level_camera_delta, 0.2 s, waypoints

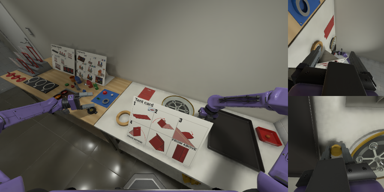R 410 620 350, 0 100 0, -97 0 24, 37. L -357 490 438, 88 24 42, 22 -97 11, 94. Base. Head 0 46. Camera 671, 0 72 70, 100 0 0

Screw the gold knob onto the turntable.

R476465524500500500464 L500500500 B500500500 E499499
